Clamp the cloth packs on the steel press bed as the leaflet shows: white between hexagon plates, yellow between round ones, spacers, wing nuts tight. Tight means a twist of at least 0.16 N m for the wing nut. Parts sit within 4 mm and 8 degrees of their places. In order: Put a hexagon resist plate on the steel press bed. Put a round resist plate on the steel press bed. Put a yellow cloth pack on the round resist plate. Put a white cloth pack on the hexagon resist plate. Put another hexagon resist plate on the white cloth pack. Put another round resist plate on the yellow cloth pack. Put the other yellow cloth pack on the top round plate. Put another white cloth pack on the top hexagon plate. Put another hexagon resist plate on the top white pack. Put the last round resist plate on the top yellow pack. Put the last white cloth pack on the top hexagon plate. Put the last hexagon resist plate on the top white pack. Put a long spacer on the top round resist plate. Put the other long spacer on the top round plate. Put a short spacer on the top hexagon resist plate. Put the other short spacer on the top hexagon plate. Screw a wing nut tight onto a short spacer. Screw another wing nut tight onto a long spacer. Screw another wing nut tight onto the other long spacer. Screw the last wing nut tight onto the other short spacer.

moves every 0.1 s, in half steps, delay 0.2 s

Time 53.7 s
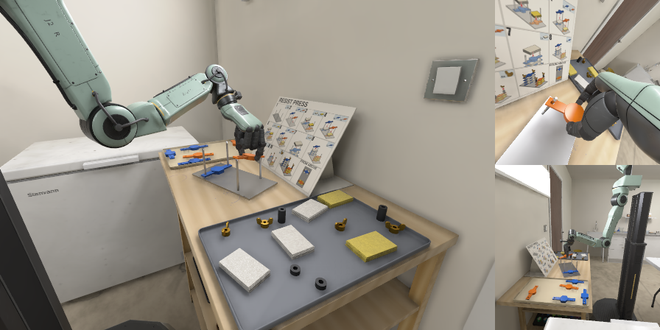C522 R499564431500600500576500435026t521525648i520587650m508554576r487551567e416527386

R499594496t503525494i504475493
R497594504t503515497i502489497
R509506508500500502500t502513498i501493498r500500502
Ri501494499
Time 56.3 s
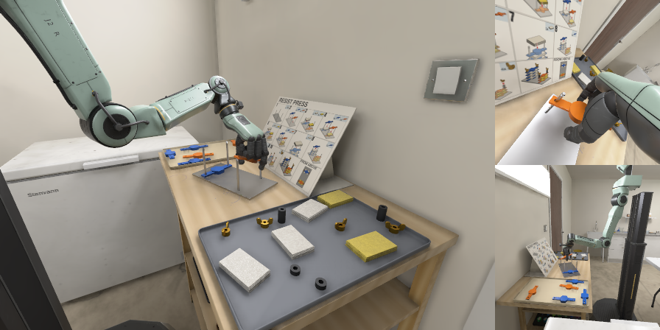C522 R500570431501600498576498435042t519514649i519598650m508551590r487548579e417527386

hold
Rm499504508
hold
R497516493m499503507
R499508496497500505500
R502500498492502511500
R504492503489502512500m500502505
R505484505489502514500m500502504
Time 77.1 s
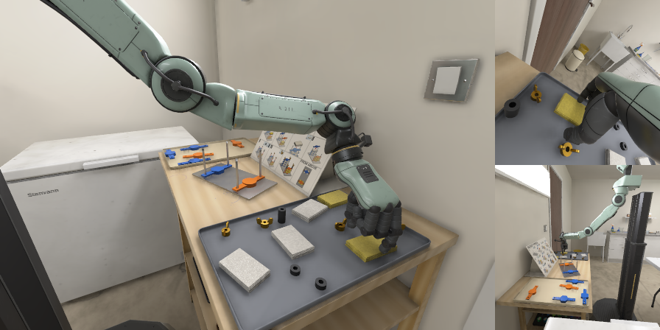C522 R563584355500600500536500407045t519512648i519601650m508553589r487548580e465505373

R497496504i501498500
R501490496
R497484483
R491484474
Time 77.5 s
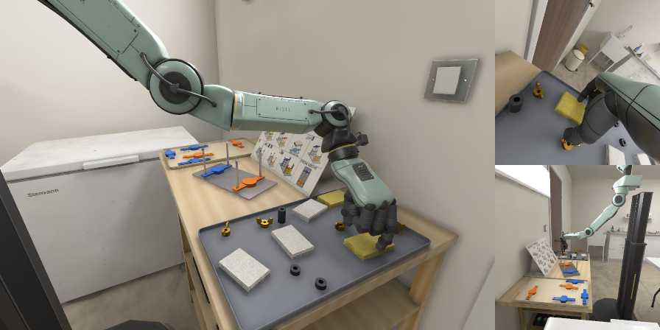C522 R562584357500600500536500407046t519512648i520601650m508553589r487548580e464506374

R492490480
R496496491i499500500
hold
hold
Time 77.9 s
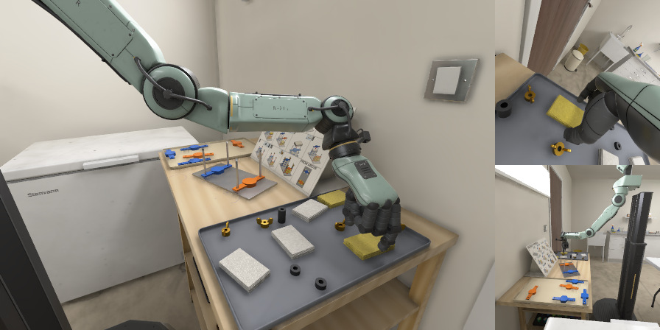C522 R560581353500600500536500407045t519512648i520600650m508553589r487548580e461509372

hold
hold
hold
R510506502
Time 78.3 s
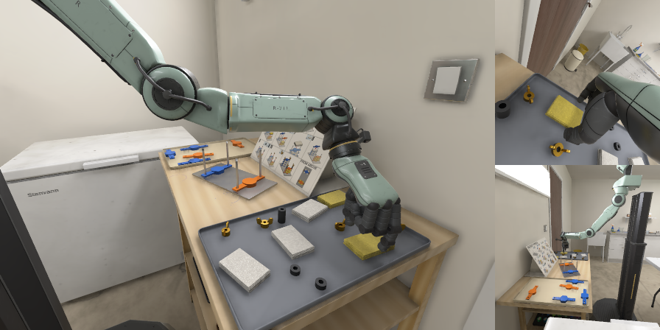C522 R560581353500600500536500407045t519512648i519600650m508553589r487548580e461509371

R519516506
R515520505500502500500
R505522503
R498518500
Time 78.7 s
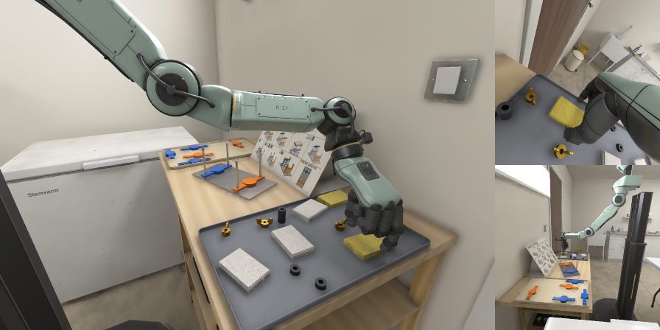C522 R562583354500600500536500407045t519512648i519600650m508553589r487548580e464506372

R498512500
hold
R500502500
hold
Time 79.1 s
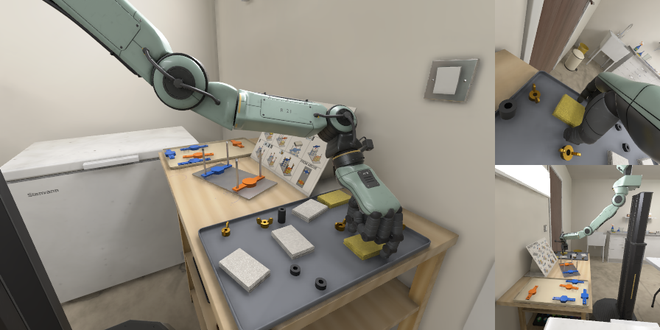C522 R563587354500600500536500407045t519512648i519600650m508553589r487548580e466504372

hold
Rt500502500i500498500
R500500500t500506500i500494500
Rt500509500i500491500
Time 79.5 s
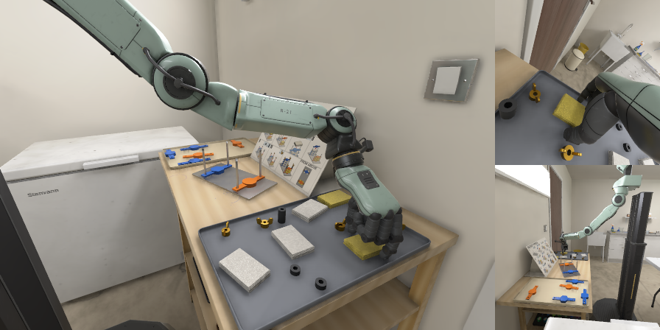C522 R563587354500600500536500407045t519512648i519600650m508553589r487548580e466504372

Rt500510500i500495500
Rt500504500i500495500
Rt500503500i501495500
Rt501512498i502484498m500500497r500500497
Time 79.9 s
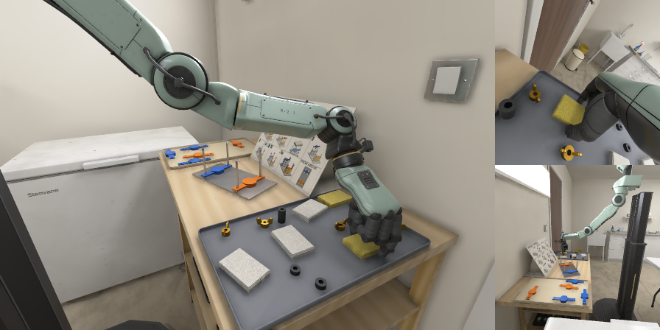C522 R563587354500600500536500407034t519519649i519594650m508553589r487548580e467504372

Rt502523496i504475495m500500496r500500496
Rt502526495i503474494
Rt502528494i503472494m500500496r500500496
Ri503473494m500500496
Rm500500496r500500497
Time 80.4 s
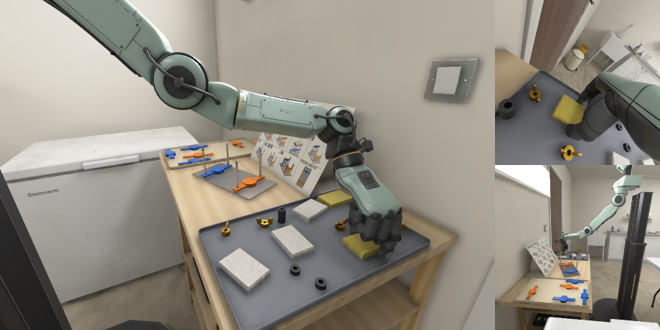C522 R563587354500600500536500407033t519520649i520591650m508553586r487548576e467504372

Rt502527494m500500496r500501497
R500494500t502526495i504474495m500500496r500501497
R500466502
R494438507500498500500t502524495i504475495m500500497r500501497
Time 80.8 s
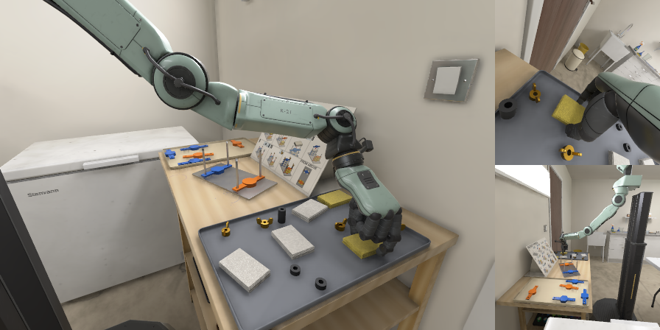C522 R563587354500600500536500407032t519520648i519591650m508553580r487549572e467504372

R479436524500494500500i503476495m500501497
R463448541500492502500t502522496i503477496r500501498
R457456550500490502500i503478496r500502499
R445462568500488500500
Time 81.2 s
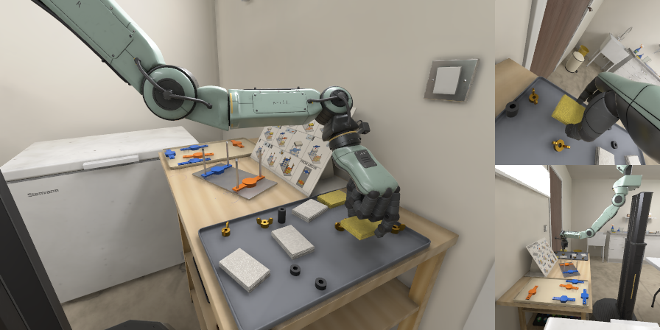C522 R560575357500600500538500408033t519520649i519591650m508554576r487550568e461509373

R427468587500484500500t501521496
R417470597500484502500i502479496
R416470601500484502500
R416472601500482502500
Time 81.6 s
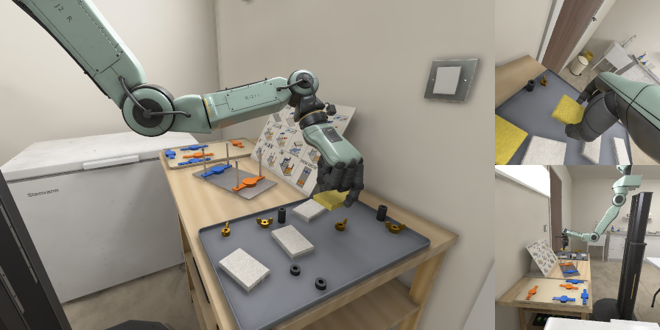C522 R549568371501600500546500411033t520520649i520591650m508554576r487552568e446518377

R416472599502482502500
R419470598502484502500
R418470600501484504500
R416474601501484504500
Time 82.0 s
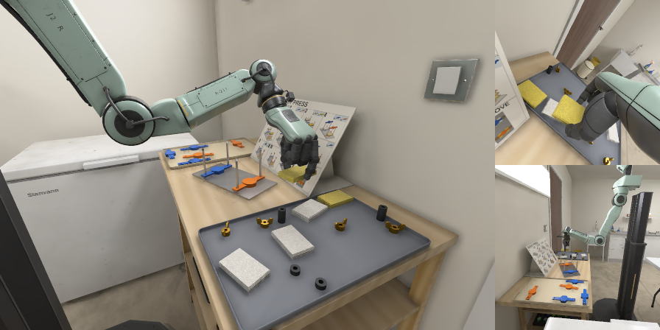C522 R528560395501600500558499419033t520520649i519591650m508554576r487552568e432524381

R417480599500484502500
R422488594500484502500
R427498587502484502500t501520496
R443502568502488502500
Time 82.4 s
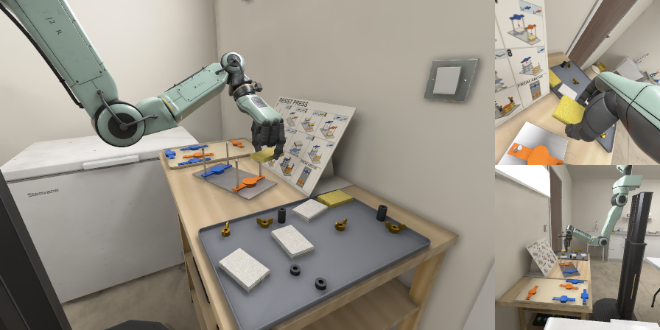C522 R510555416501600499568499427033t520520649i519591650m508554576r487552568e423526385

R460502547502492502500
R478500526502496502500
R492500511t501522497i503478496
hold
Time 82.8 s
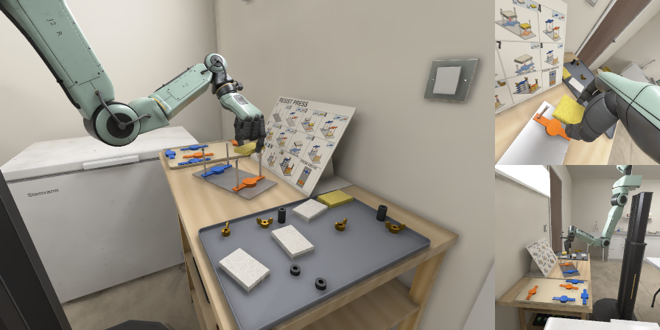C522 R498555429501600500573499432033t520520648i519591650m508554576r487552568e418526387

hold
R500500500
Rt501520496i503479496
Ri503480496
Rt501519497
Rt501520497
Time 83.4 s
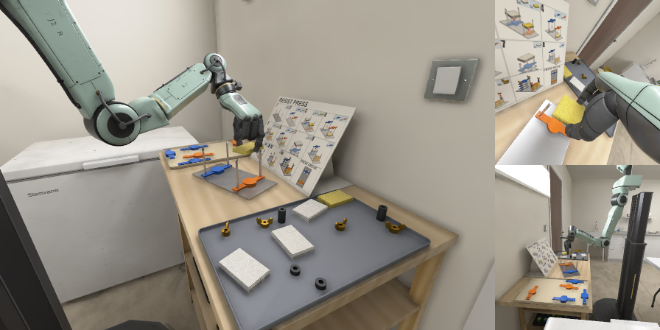C522 R498555430500600500574500432033t520520649i519591650m508554576r487552568e418526388

Rt501521496i503479496
hold
R500508500
R502518500500502500500
R502538500
R502558500t501522496
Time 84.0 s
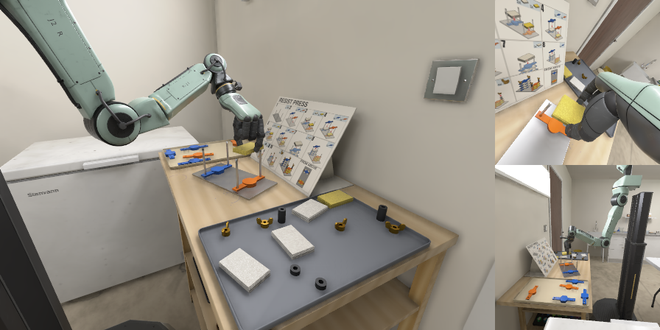C522 R498555430500600500574500432033t519520649i519591650m508554576r487552568e418526388

R500576500
R498584500i503478496
R498576500
R500560500
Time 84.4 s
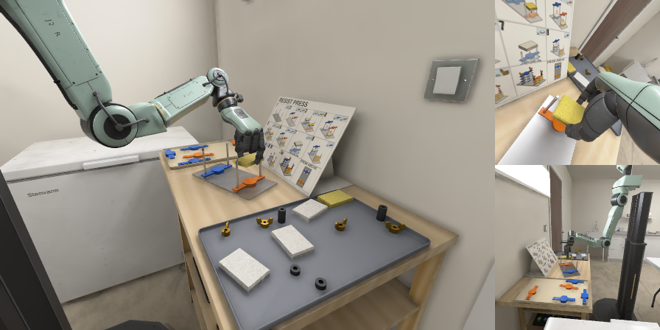C522 R498565430500600500573500432033t519520649i519591650m508554576r487552568e416527386

R500540500
R500524500
R500510500
hold
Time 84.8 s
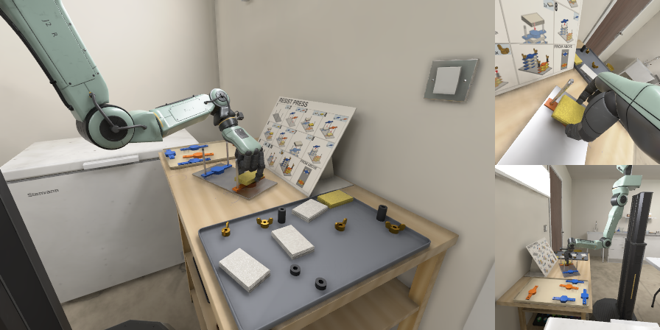C522 R498581430500600500573500432033t519520649i520591650m508554576r487552568e415528385

R498502500
hold
Rt502519497i502482497
Rt501508499i501492499
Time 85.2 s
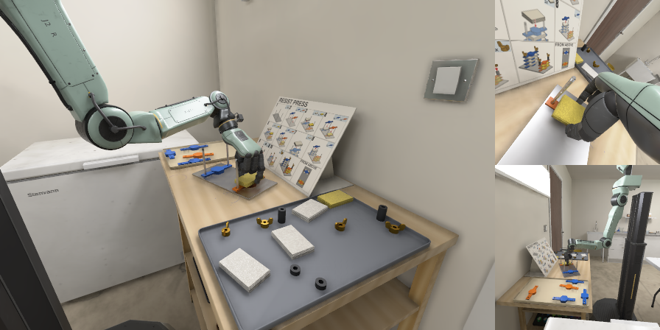C522 R498582430500600500573500432033t519520649i520591650m508554576r487552568e415528384

R500500500t500499500i500501500
hold
Rt500499500
Rt500499500i500501500
Rt500498500i500502500
Rt500494500i500506500m500499503r500499502
Rt500494500i500507500m500499507r500497507
R500498500i500505500r500497508
R500480500m500500507r500498508
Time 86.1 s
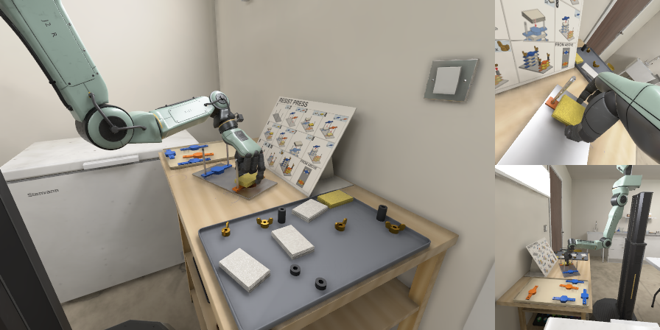C522 R498583430500600500573500432039t519516649i519596650m508554576r487552568e415528384

R500450500m500500507r500499505
R502418498m500500506r500500503
R505396495500502502500t500501500r500500502
R523400478497504504500m500500502
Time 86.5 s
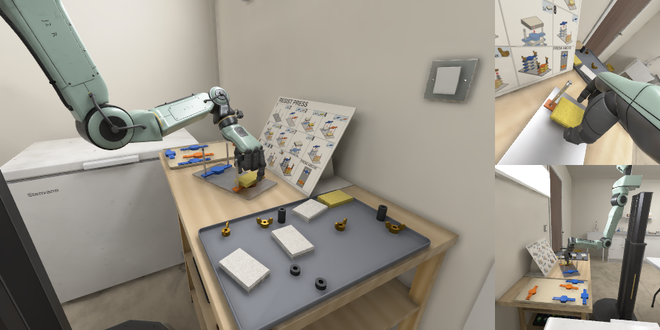C522 R498579430500600500573500432046t519512649i519600650m508553584r487549577e415528385

R548424455495504503500
R568464434495504503500
R581504421495504505500
R584530417495506505500
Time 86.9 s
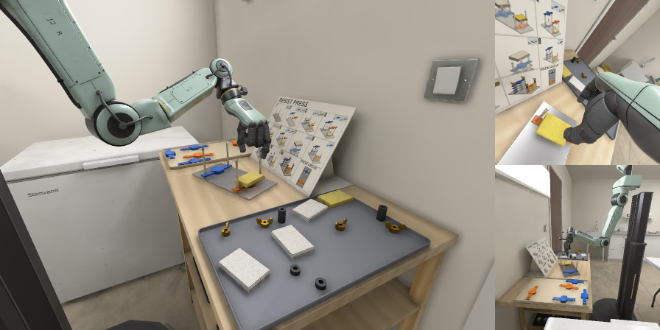C522 R503557425499600499572500430045t519512649i519600650m508553590r487548579e420526387

R584540417495506503500
R582542419496504501500
R581542421496504501500
R574544427496504501500
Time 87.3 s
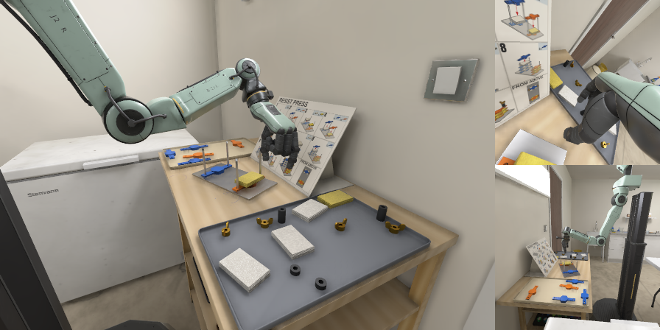C522 R521561408494600496569501427045t519512649i519600650m508553590r487548580e429524385

R564544437498504500500
R543542458498504500500
R522538480
R507528493
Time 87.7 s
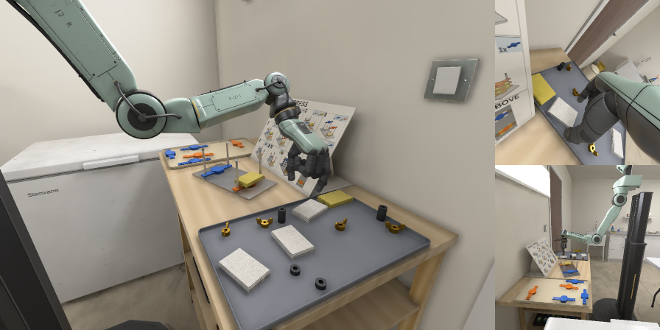C522 R538571392492599494567501425045t519512649i519600650m508553590r487548580e439520382

R500512500
hold
R500502500
hold
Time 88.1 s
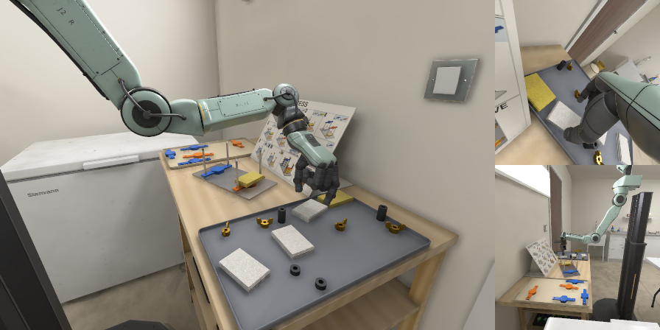C522 R541577389491599493566501425045t519512649i519600650m508553590r487548580e442519382

hold
hold
R502510492503502495500
R504522482508504489500
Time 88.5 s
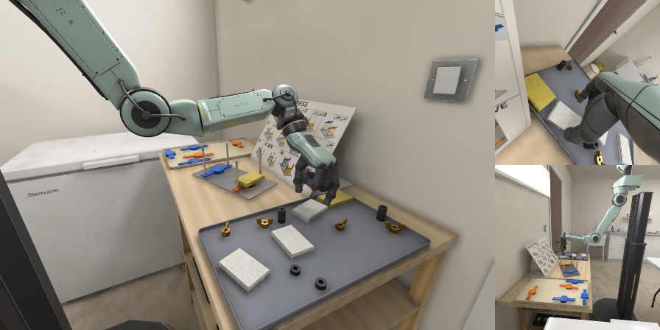C522 R541577389492599493566500425045t519512649i519600650m508553590r487548580e442519382

R504524480509504487500
R505518485508502491500
R502516492505500495500
R500518498
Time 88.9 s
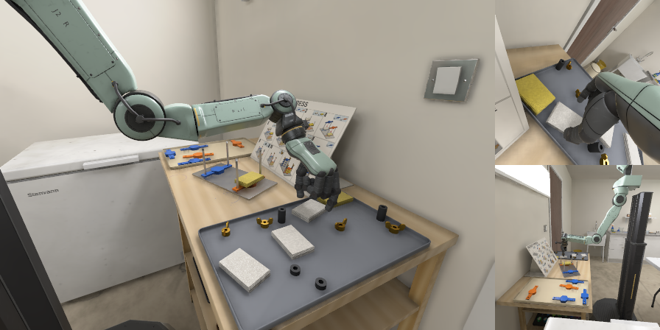C522 R542581386498600498564500423045t519512649i519600650m508553590r487548580e439521380

R500514500
R500508500
R506504493
R508500489498500500500
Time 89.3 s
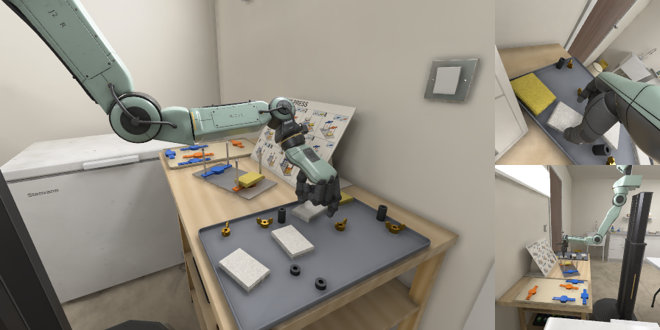C522 R542584385500600500564500423045t519512649i519600650m508553590r487548580e438522379

R505496495495500505500
R499490504492500509500
R484486509492500511500
R472484509492500511500
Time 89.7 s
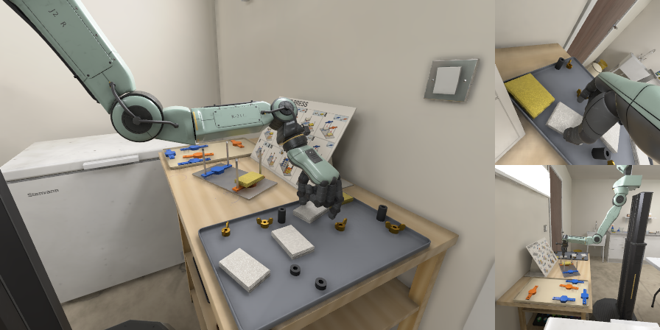C522 R543584384499600499564500423046t519511649i519600650m508553590r487548580e439521379

R476488505
hold
hold
hold
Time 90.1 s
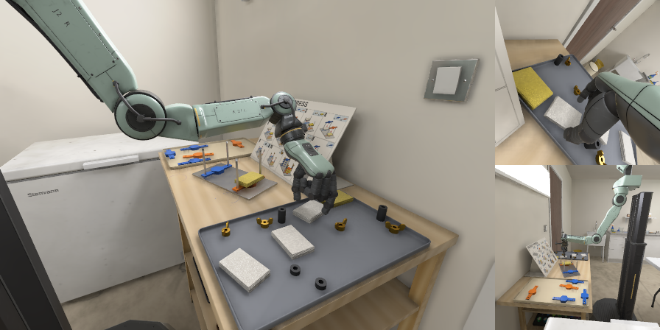C522 R539581385492599494564500423045t519512649i519600650m508553590r487548580e439521380

R500500500
hold
hold
hold
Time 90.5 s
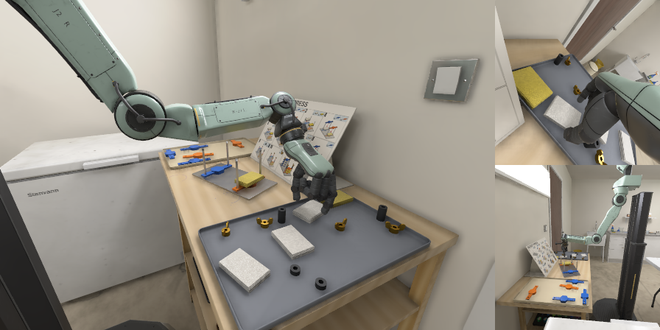C522 R539581385492599493564500423045t519512649i519600650m508553590r487548580e439521380

hold
R509508506
R516516511
R513520509
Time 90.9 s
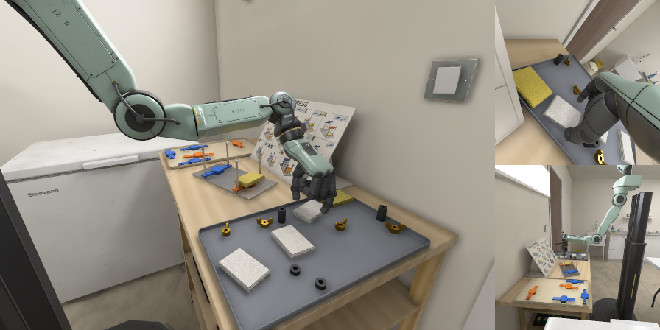C522 R538581385492599494564500423045t519512649i519600650m508553590r487548580e439521380

R504522503
R500518500
R498512500
R500508500
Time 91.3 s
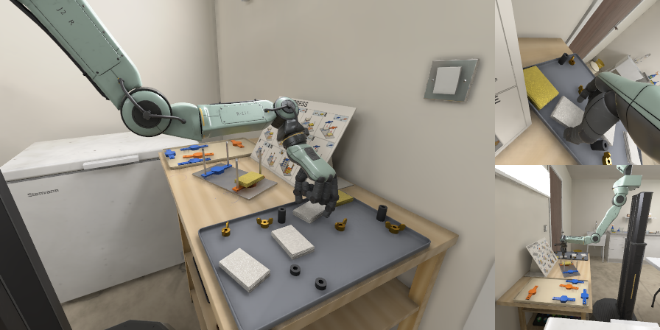C522 R541585387492599493564500423045t519512649i519600650m508553590r487548580e442519382

hold
R500500500
hold
Rt500502500i500498500
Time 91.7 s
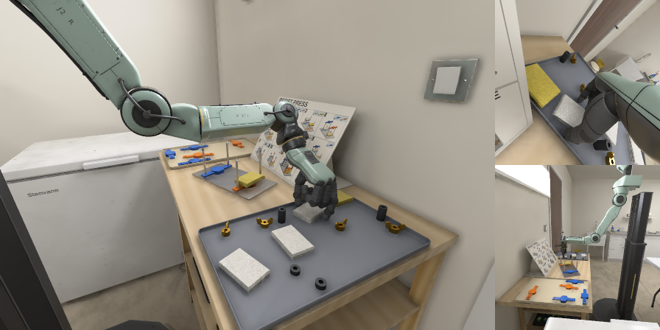C522 R541587387492599493564500423045t519512649i519600650m508553590r487548580e442519382

Rt500505500i500495500
Rt500509500i500491500
Rt500510500i500489500
Ri501493499m500500499r500500499
Rt501516498i502484498m500500496r500500497
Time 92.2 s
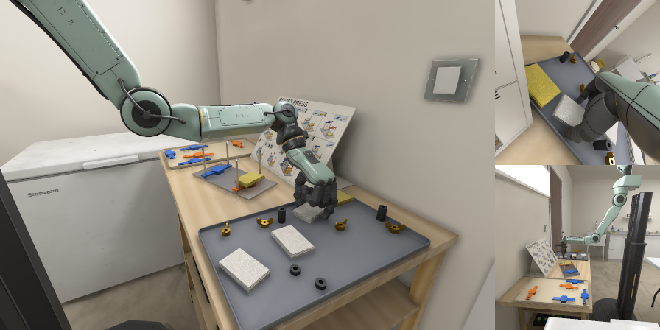C522 R541587387492599493564500423039t519516649i519596650m508553590r487548580e442519382

Rt502526495i504475495r500500496
Rt502526494i503475495m500500496
Rt502528493i503473494m500500496r500500497
Rt502528494m500500496r500500497
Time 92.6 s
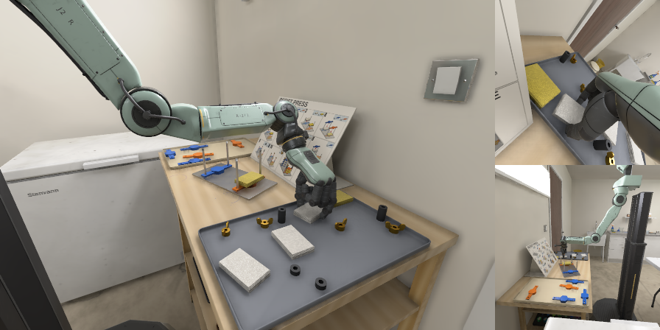C522 R540587387492599494564500423032t519520649i520592650m508553586r487549577e442519382

Rm500500496r500500497
Rt503527494m500500496r500501497
Rt502526495i504475495m500500496r500501497
R500494500500498500500t502524495i504476495m500500497r500501497
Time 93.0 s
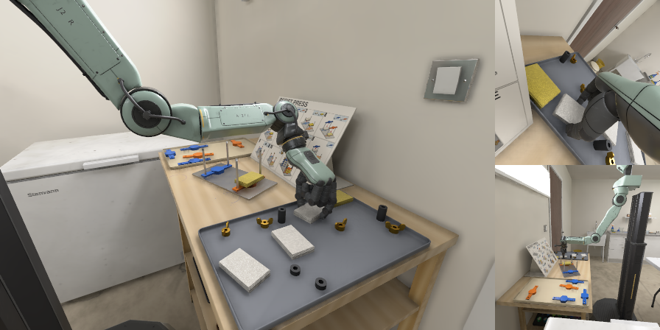C522 R541587387492599493564500423032t519521649i519592650m508553582r487549573e442519382

R498466502500494500500i504477496m500501497r500501497
R494438507500488500500i503477496
R482434519500470500500r500501498
R472442529498450500500i502476495r500502499
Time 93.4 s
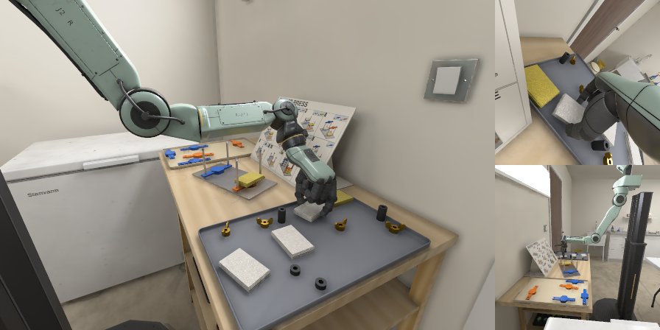C522 R540586387492599493565500424032t519521649i520592650m508553578r487550570e441520381

R463448533498438502500
R452452547500430502500
R441458559502422500500
R436460564502416500500
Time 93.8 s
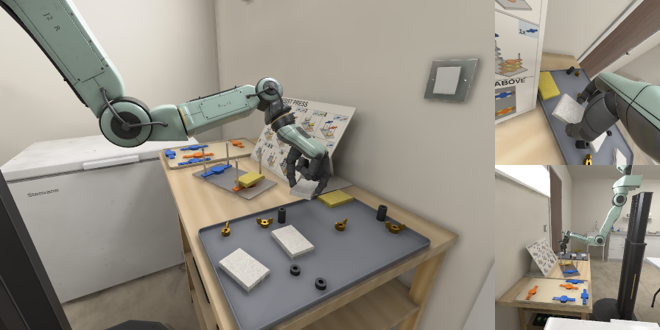C522 R535571392495599490587499450032t519521649i519592650m508554576r487552567e430525378

R436460564500416500500
R436462564502416502500
R434464564502416502500
R433470568502416502500t502523496i503477496
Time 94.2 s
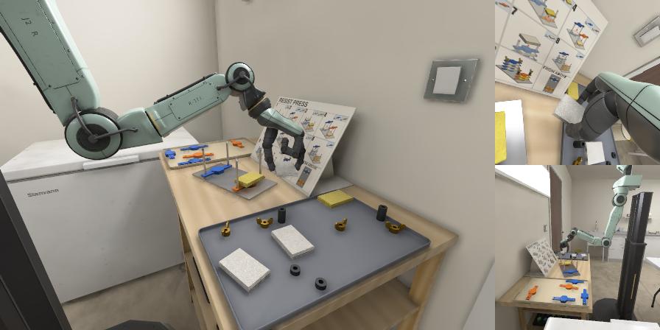C522 R522561405502599488600499509032t520521649i519592650m508554576r487552568e415529373

R428482573502412502500
R423490576502410502500
R421498576502408502500
R423502576504408503500
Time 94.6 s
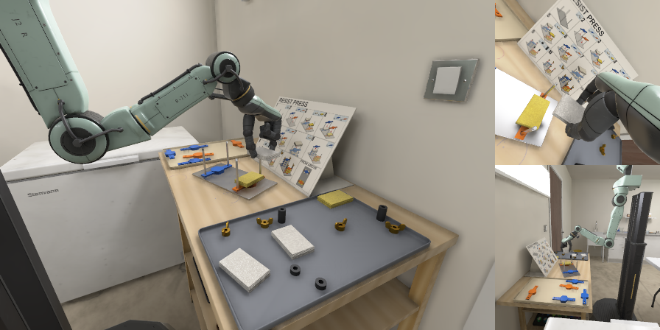C522 R507555420508599491574500568032t520521649i519592650m508554576r487552568e410530371

R425502577503408505500
R423502576501408504500t501522496i503478496
R423502576501408504500
R426500575501410504500
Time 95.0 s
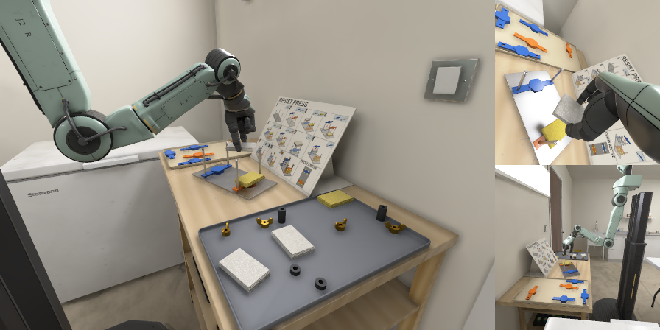C522 R492555435512599497522501598032t520521649i519592650m508554576r487552568e413530373

R430500572502416502500
R443500560502430502500
R459500543501448504500
R474500527501466504500
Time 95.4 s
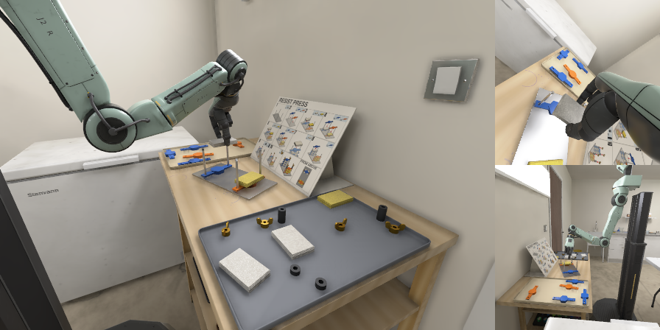C522 R473555453510599505449501586033t520521649i519592650m508554576r487552568e421527381

R487500514500484502500
hold
hold
hold
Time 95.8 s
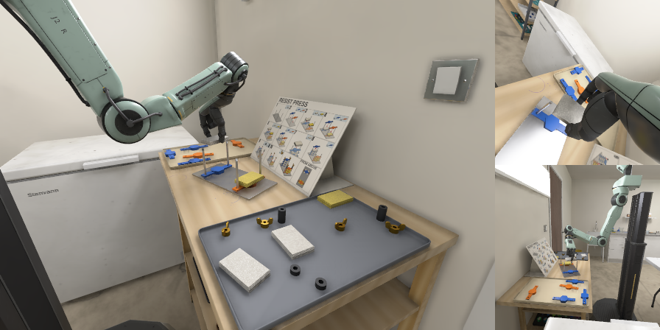C522 R467555459508599507427501569033t520521649i519592650m508554576r487552568e425525387

hold
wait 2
R500510498
R500522498
R500542498
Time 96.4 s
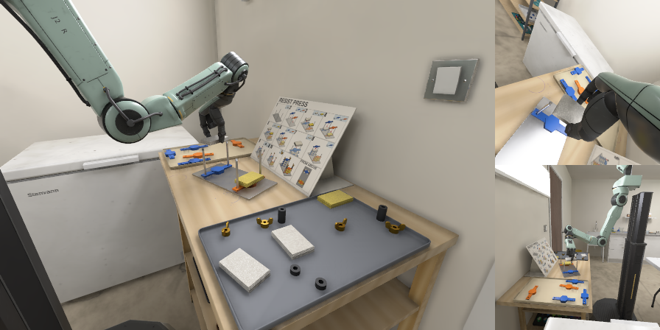C522 R467555460507599507427501568033t520521649i519592650m508554576r487552568e425525387

R500560500
R500576500
R500580500
R500570500
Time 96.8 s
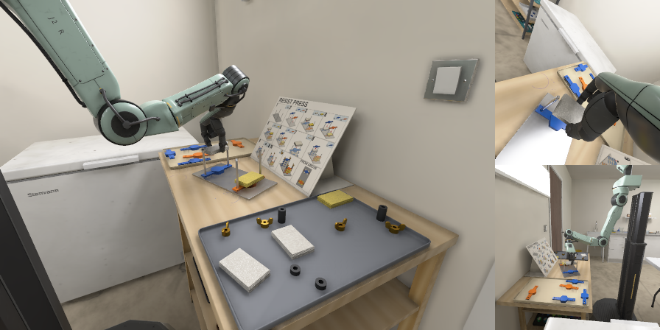C522 R467566459507600507427500568033t520521649i519592650m508554576r487552568e424525386

R498556500
R498536500
R500520500
R500508500
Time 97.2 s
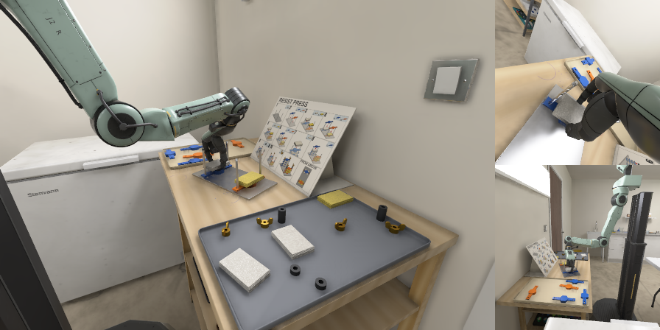C522 R467580460507600507427500568033t520521649i519592650m508554576r487552568e422526385

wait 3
Rt500511499i501489499
R500498500t499500500i500499500
Rt500499500i500501500
hold
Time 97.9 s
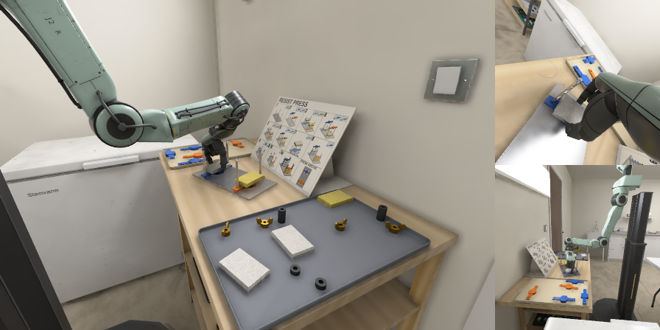C522 R467582459507599507427500568033t519520649i519592650m508554576r487552568e422526385

Rt501500500i500501500
Rt500499500i500501500
Rt500495500i500505500m500500501r500500501
R500496500t500492500i501507500m500499506r500498505
